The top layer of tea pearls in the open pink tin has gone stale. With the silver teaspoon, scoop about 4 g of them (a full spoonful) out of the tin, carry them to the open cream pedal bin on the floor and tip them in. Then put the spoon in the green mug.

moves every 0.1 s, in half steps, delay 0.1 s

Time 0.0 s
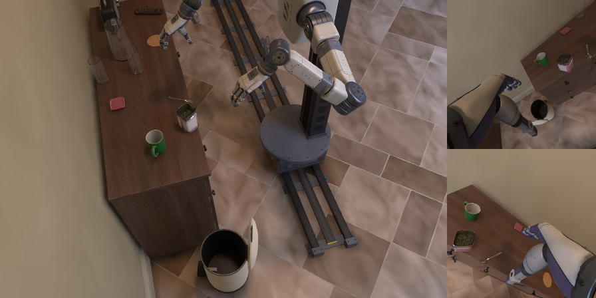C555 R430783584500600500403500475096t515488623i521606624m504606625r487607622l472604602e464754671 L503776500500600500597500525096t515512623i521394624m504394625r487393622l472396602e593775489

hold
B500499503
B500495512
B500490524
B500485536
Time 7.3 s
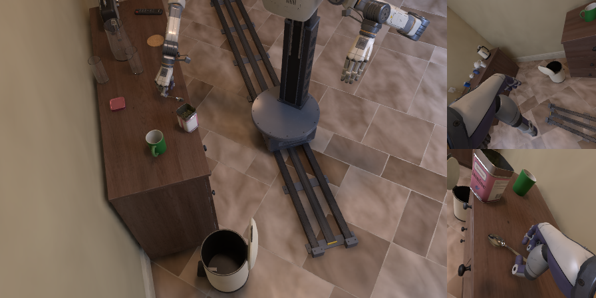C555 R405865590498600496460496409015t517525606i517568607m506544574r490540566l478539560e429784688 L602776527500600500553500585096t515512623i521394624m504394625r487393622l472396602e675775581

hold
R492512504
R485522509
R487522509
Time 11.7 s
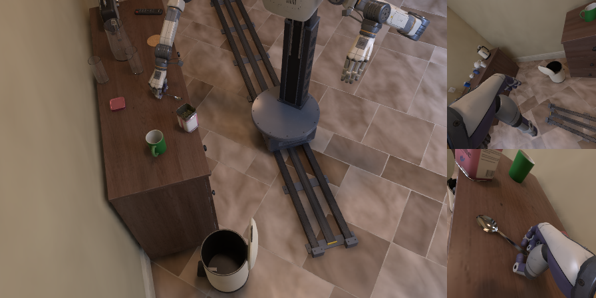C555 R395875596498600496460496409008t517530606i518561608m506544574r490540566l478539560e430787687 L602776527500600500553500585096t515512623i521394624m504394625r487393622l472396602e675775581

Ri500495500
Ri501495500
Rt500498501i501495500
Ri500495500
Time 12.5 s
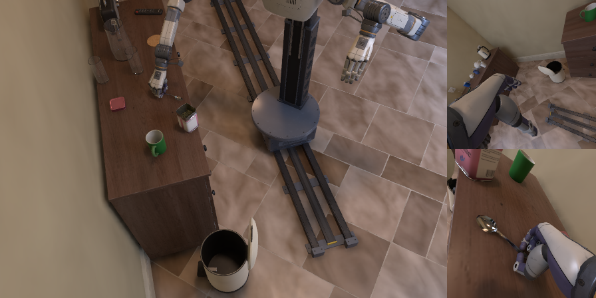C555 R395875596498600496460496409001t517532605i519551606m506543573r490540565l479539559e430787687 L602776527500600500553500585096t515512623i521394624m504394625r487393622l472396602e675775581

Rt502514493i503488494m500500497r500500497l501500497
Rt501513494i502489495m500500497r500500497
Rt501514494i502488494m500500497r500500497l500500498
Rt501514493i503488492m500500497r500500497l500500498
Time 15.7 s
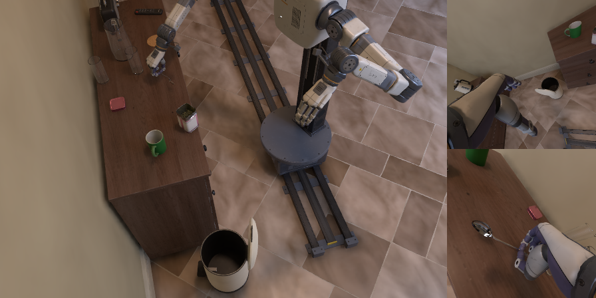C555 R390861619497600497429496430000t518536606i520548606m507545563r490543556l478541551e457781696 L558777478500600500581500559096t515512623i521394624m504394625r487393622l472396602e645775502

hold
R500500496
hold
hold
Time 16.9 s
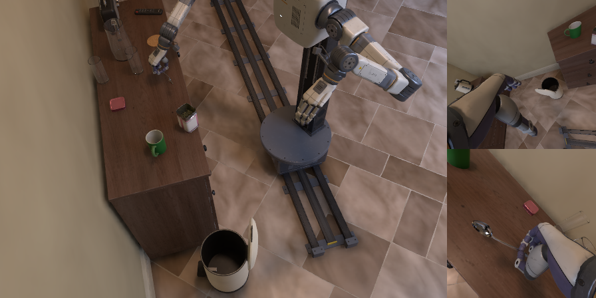C555 R397854615508600497413505450000t518536606i520548606m507545563r490543556l478541551e456779696 L558776479500600500581500559096t515512623i521394624m504394625r487393622l472396602e645775502

R544454469501550476500
R546452467501550478500
R546450465501550478500
R548450463499550476500
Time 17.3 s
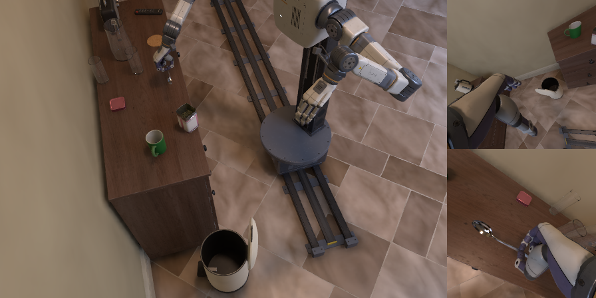C555 R406844609521597491403519483000t518536606i520548606m507545563r490543556l478541551e454777693 L558776479500600500581500559096t515512623i521394624m504394625r487393622l472396602e645775502

R548450463501548476500
R550450461501550476500
R550448459501550476500
R547448457501550478500
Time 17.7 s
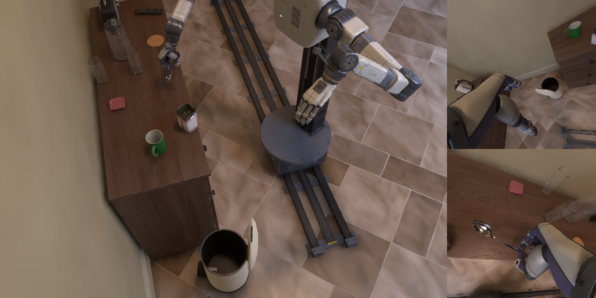C555 R416834601532593481408535516000t518536606i520548606m507545563r490543556l478541551e452775686 L558776479500600500581500559096t515512623i521394624m504394625r487393622l472396602e645775502

R547446455501548478500
R547448453501548476500
R545450449500548474500
R545460447500544470500
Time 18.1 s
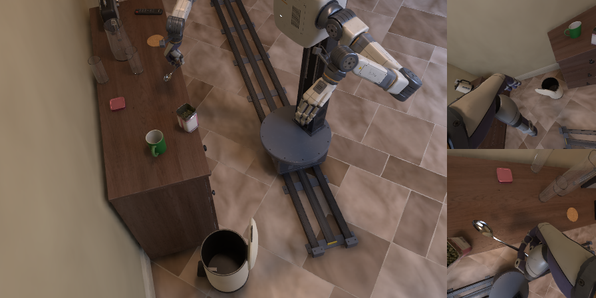C555 R426823592538587469425548545000t518536606i520548606m507545563r490543556l478541551e449773677 L558776479500600500581500559096t515512623i521394624m504394625r487393622l472396602e645775502

R543468445502540466500
R543478443502538460500
R541484443501536458500
R538488442499534458500
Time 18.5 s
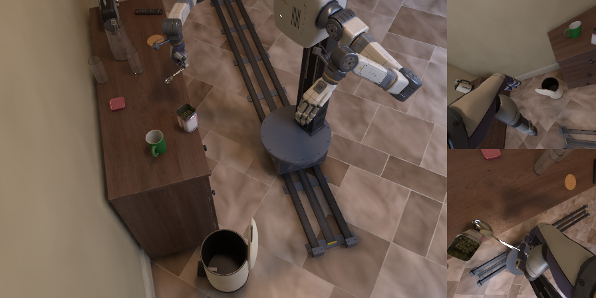C555 R435817580548577458454563563000t518536606i520548606m507545563r490543556l478541551e448773665 L558776479500600500581500559096t515512623i521394624m504394625r487393622l472396602e645775502

R536490442499532458500
R534488442499532458500
R534488442501534456500
R530488442501534456500
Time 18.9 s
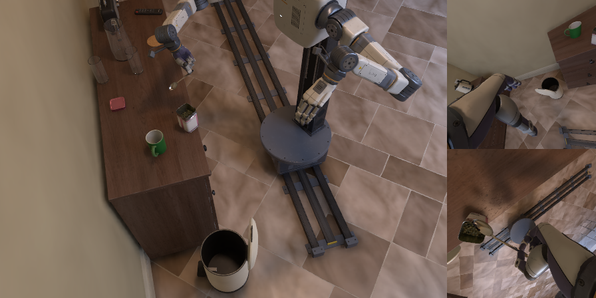C555 R443814568557562446490571570000t518536606i520548606m507545563r490543556l478541551e449776653 L558776479500600500581500559096t515512623i521394624m504394625r487393622l472396602e645775502

R530490442499534456500
R525492448499532458500
R521494451499534458500
R515500457501534458500
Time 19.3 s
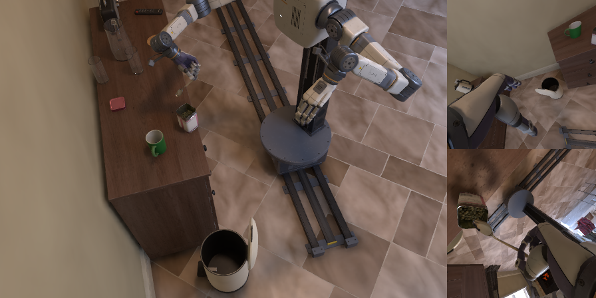C555 R449811556559544432528568568000t518536606i520548606m507545563r490543556l478541551e452780644 L558776479500600500581500559096t515512623i521394624m504394625r487393622l472396602e645775502

R512504461501534458500
R508508465499534458500
R504508468499534458500
R504510472500530460500
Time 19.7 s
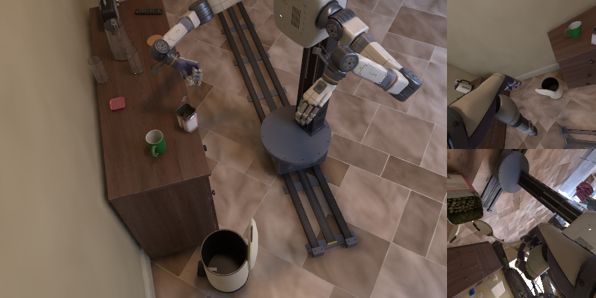C555 R451811548552528419561554558000t518536606i520548606m507545563r490543556l478541551e454785640 L558776479500600500581500559096t515512623i521394624m504394625r487393622l472396602e645775502

R502506474500526466500
R501506482501520476500
R501504490499512486500
R500502496
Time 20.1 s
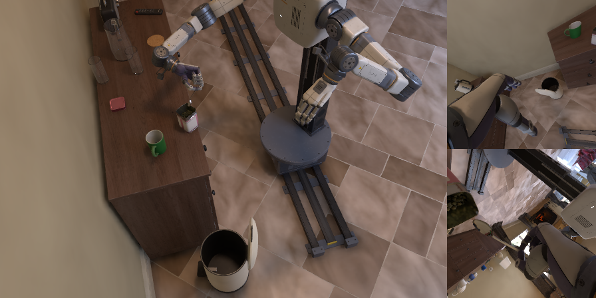C555 R451812543542518411580539546000t518536606i520548606m507545563r490543556l478541551e457791639 L558776479500600500581500559096t515512623i521394624m504394625r487393622l472396602e645775502

R500500498500502498500
hold
hold
hold
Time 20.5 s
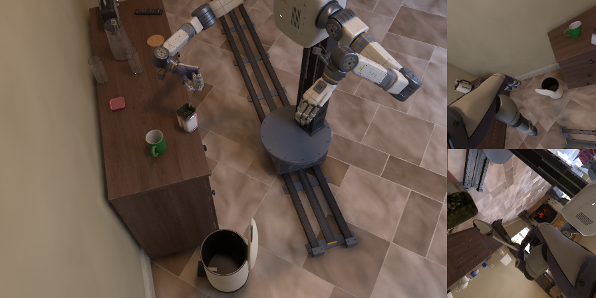C555 R450812542541517411581537545000t518536606i520548606m507545563r490543556l478541551e457792640 L558776479500600500581500559096t515512623i521394624m504394625r487393622l472396602e645775502

R500512502
R500528502
R500550502500498502500
R498562502
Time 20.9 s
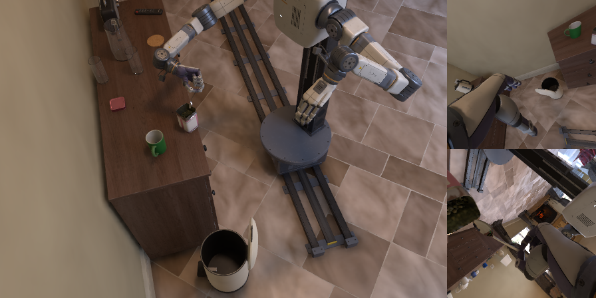C555 R450817543542517411581538545000t518536606i520548606m507545563r490543556l478541551e458794639 L558776479500600500581500559096t515512623i521394624m504394625r487393622l472396602e645775502

R498566502500498502500
R498558502500498502500
R498548500
R498536500
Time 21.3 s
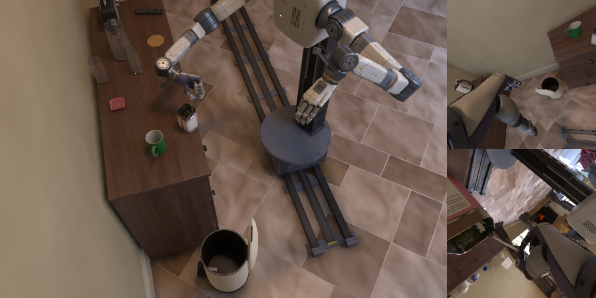C555 R450828543543518411580539546000t518536606i520548606m507545563r490543556l478541551e460796637 L558776479500600500581500559096t515512623i521394624m504394625r487393622l472396602e645775502

R498532500500500502500
R498530500500500504500
R498532500499500512500i502489493
R498530500499500520500
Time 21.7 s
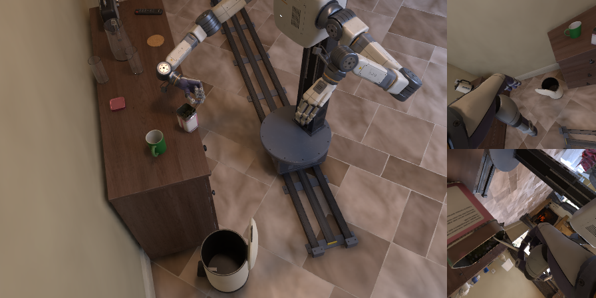C555 R450836543542519411578542546000t518536606i520548607m507545563r490543556l478541551e461798634 L558776479500600500581500559096t515512623i521394624m504394625r487393622l472396602e645775502

R498526500498500526500
R498522500498500530500
R496522500496500530500
R494520500498500528500
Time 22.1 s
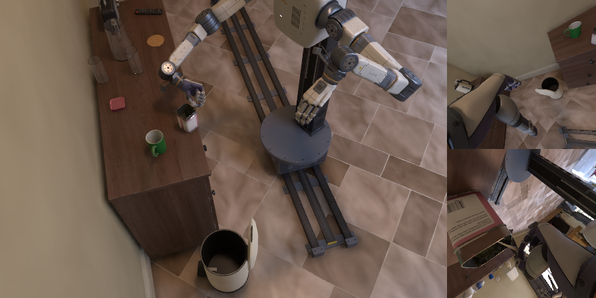C555 R449840543539524411570555546000t517536605i520548607m507545563r490543556l478541551e461799638 L558776479500600500581500559096t515512623i521394624m504394625r487393622l472396602e645775502

R492516500499500522500
R494510500499500516500
hold
hold
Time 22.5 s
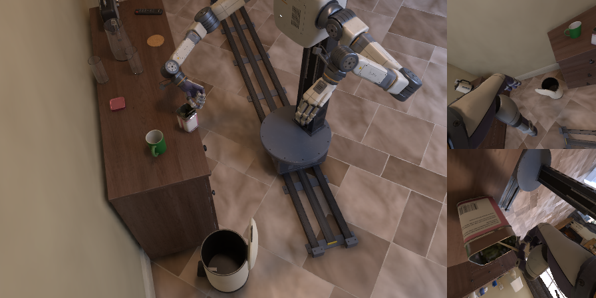C555 R448843543535528411561565545000t517536605i520548607m507545563r490543556l478541551e459799642 L558776479500600500581500559096t515512623i521394624m504394625r487393622l472396602e645775502

hold
hold
hold
hold
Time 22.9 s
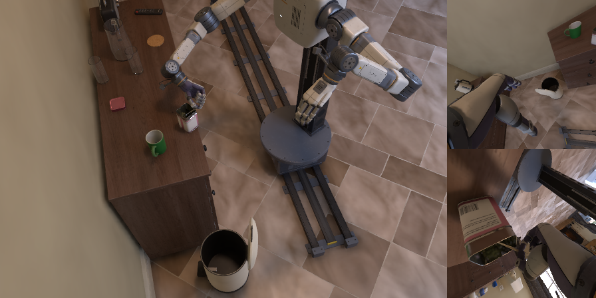C555 R448843543535528411561565545000t517536605i520548607m507545563r490543556l478541551e459799642 L558776479500600500581500559096t515512623i521394624m504394625r487393622l472396602e645775502

hold
hold
hold
hold
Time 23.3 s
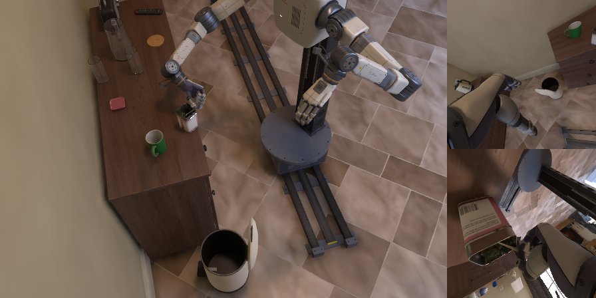C555 R448843543535528411561565545000t517536605i520548607m507545563r490543556l478541551e459799642 L558776479500600500581500559096t515512623i521394624m504394625r487393622l472396602e645775502

hold
hold
hold
hold
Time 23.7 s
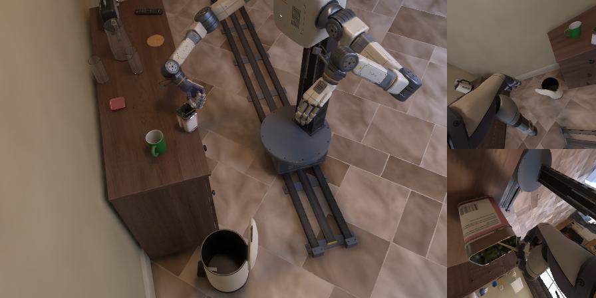C555 R448843543535528411561565545000t517536605i520548607m507545563r490543556l478541551e459799642 L558776479500600500581500559096t515512623i521394624m504394625r487393622l472396602e645775502

hold
hold
hold
hold
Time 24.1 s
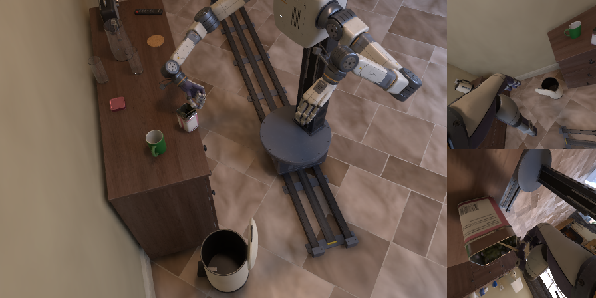C555 R448843543535528411561565545000t517536605i520548607m507545563r490543556l478541551e459799642 L558776479500600500581500559096t515512623i521394624m504394625r487393622l472396602e645775502

hold
hold
hold
hold
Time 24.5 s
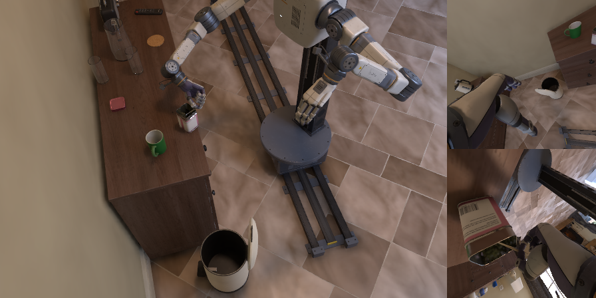C555 R448843543535528411561565545000t517536605i520548607m507545563r490543556l478541551e459799642 L558776479500600500581500559096t515512623i521394624m504394625r487393622l472396602e645775502

hold
hold
hold
hold
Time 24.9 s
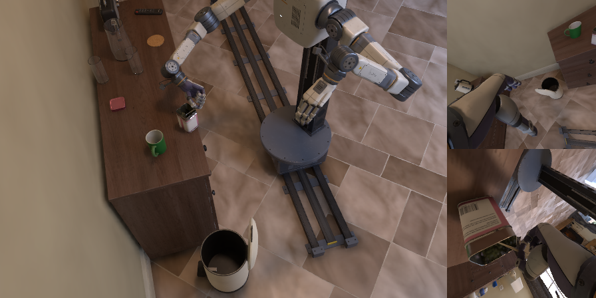C555 R448843543535528411561565545000t517536605i520548607m507545563r490543556l478541551e459799642 L558776479500600500581500559096t515512623i521394624m504394625r487393622l472396602e645775502

hold
hold
hold
hold
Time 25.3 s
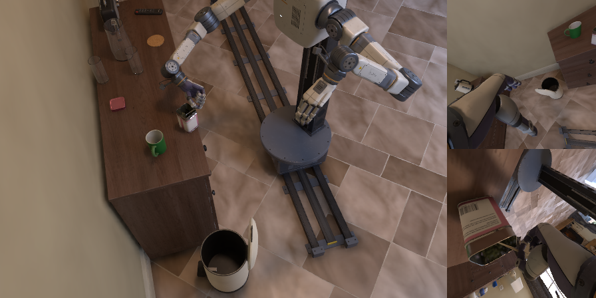C555 R448843543535528411561565545000t517536605i520548607m507545563r490543556l478541551e459799642 L558776479500600500581500559096t515512623i521394624m504394625r487393622l472396602e645775502

hold
hold
R502502500500500508500
R508502500499502516500
